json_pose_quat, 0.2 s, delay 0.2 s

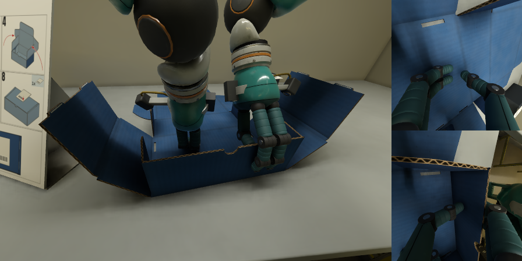R 362 -138 857, -48 -4 -88, -87 -9 48, 0, tips 0 4 139, 12 17 145, -12 17 145. L 468 -40 844, 46 -10 -88, 86 -20 48, 13, tips 0 16 145, 12 -15 147, -12 -15 147. Base. Head -7 35. Camera 193 -11 1043, 82 -11 -57, -13 -99 0
{"right": {"position": [0.362, -0.138, 0.857], "rotation": [0.181, 0.717, -0.652, -0.168], "gripper": 0.000, "thumb": [0.000, 0.004, 0.139], "index": [0.012, 0.017, 0.145], "middle": [-0.012, 0.017, 0.145]}, "left": {"position": [0.468, -0.040, 0.844], "rotation": [0.190, 0.760, 0.602, 0.155], "gripper": 0.013, "thumb": [0.000, 0.016, 0.145], "index": [0.012, -0.015, 0.147], "middle": [-0.012, -0.015, 0.147]}, "base": [0.000, 0.000, 0.000], "head": [-0.131, 0.607]}

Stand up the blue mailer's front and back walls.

{"right": {"position": [0.362, -0.138, 0.849], "rotation": [0.182, 0.717, -0.652, -0.168], "thumb": [0.000, 0.010, 0.137], "index": [0.012, 0.001, 0.138], "middle": [-0.012, 0.001, 0.139]}, "left": {"position": [0.467, -0.042, 0.848], "rotation": [0.188, 0.762, 0.601, 0.151], "gripper": 0.048, "thumb": [0.000, 0.024, 0.145], "index": [0.012, -0.041, 0.149], "middle": [-0.012, -0.043, 0.149]}}
